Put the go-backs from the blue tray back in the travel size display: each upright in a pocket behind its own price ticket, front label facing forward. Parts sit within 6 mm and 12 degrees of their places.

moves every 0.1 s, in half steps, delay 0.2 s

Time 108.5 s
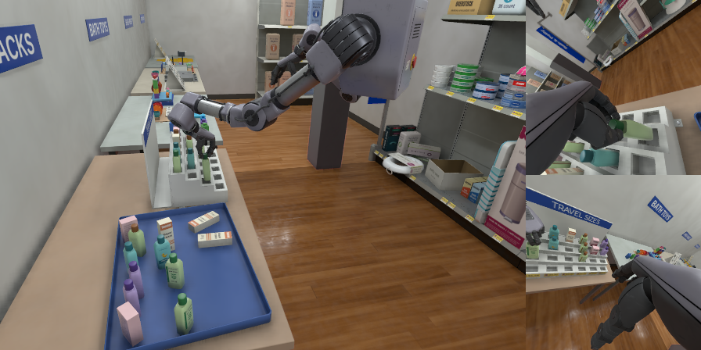C526 R528569618500600500413500549096t515488623i526605624m505606625r484606622l460602603e606575626 L447633562490598517430505429015t514469625i522439625m505439626r488457556l472460551e503572505

L502508497497504508500
L500518500
L501532498
L500536500
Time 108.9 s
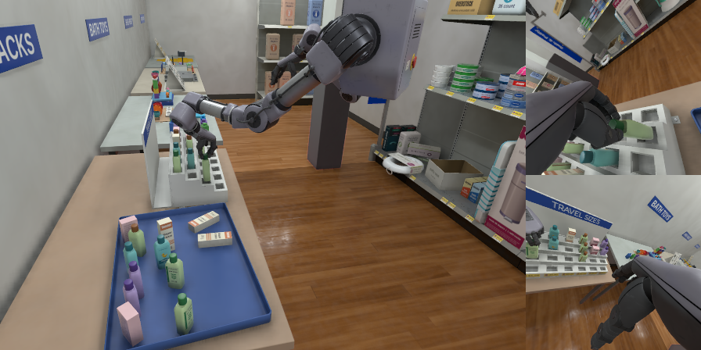C526 R528569618500600500413500549096t515488623i526605624m505606625r484606622l460602603e606575626 L447633561486598516428501430015t514469625i522439625m505439626r488457556l472460551e504573505

L500530500
L498514499
Lt502490497i500504498m500506497
hold
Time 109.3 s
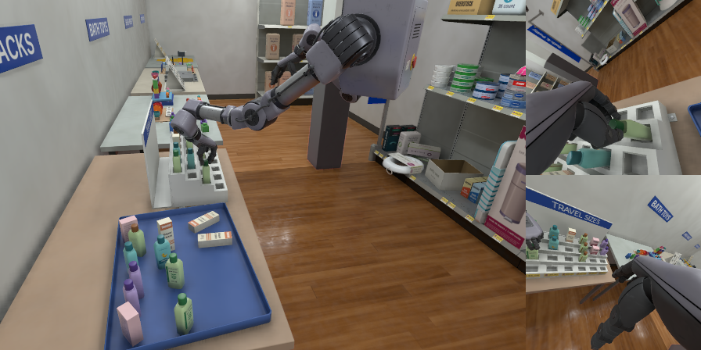C526 R528569618500600500413500549096t515488623i526605624m505606625r484606622l460602603e606575626 L447641561486598516428501430015t514469625i522439625m505439626r488457556l472460551e503571505

Li500504499
L502502501t500495499i500502500m500503499
L502504501t499500500i500501500m500500501
L499506502t499501500i500499500m500499500
